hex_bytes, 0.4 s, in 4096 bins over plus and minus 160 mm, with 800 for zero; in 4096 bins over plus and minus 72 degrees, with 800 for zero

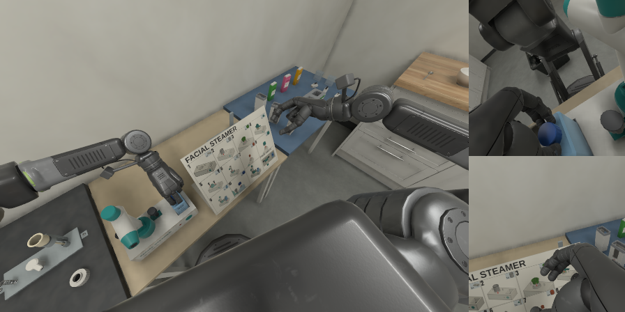R 142 345 369, -69 71 -16, -22 0 97, 44, tips 15 17 125, 24 76 126, 7 76 125, -10 40 66, -21 39 59. L -220 539 206, 1 100 0, -70 0 72, 25, tips 16 -27 124, 24 -66 125, 6 -67 125, -10 -42 56, -22 -42 51. Base. Head -23 54. Camera 690, 0 81 58, 100 0 0

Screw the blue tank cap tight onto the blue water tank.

7FE8007FE8008008008948008008008008008008008008008008008008008008007FA7FB7FC7FE8079E3E3F8008008008008008008008008007F57ED7F3800800800800800800800800
